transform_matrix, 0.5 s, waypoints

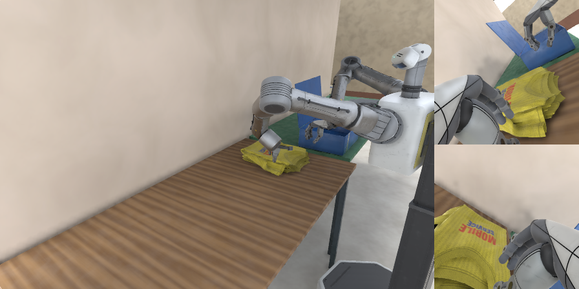R 502 -67 178, 30 -3 -95, 95 -5 30, 27, tips 15 29 135, 25 73 135, 6 72 135, -12 72 132. L 519 228 153, 21 -30 -93, -56 75 -36, 30, tips 15 -28 134, 25 -74 135, 6 -74 136, -12 -74 131. Base. Camera -309 1283 741, 72 -59 -36, -64 -77 -2
right matrix: 0.056 0.952 0.301 0.502 0.998 -0.049 -0.032 -0.067 -0.016 0.302 -0.953 0.178; gripper: 0.027; thumb: 0.015 0.029 0.135; index: 0.025 0.073 0.135; middle: 0.006 0.072 0.135; ring: -0.012 0.072 0.132
left matrix: -0.803 -0.558 0.210 0.519 -0.596 0.747 -0.296 0.228 0.008 -0.363 -0.932 0.153; gripper: 0.030; thumb: 0.015 -0.028 0.134; index: 0.025 -0.074 0.135; middle: 0.006 -0.074 0.136; ring: -0.012 -0.074 0.131
base: 0.000 0.000 0.000

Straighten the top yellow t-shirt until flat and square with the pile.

right matrix: 0.191 0.894 0.406 0.507 0.982 -0.172 -0.083 0.005 -0.004 0.414 -0.910 0.133; index: 0.025 0.072 0.135
left matrix: -0.865 -0.455 0.210 0.530 -0.501 0.784 -0.366 0.224 0.002 -0.422 -0.907 0.132; thumb: 0.014 -0.027 0.134; middle: 0.006 -0.073 0.135
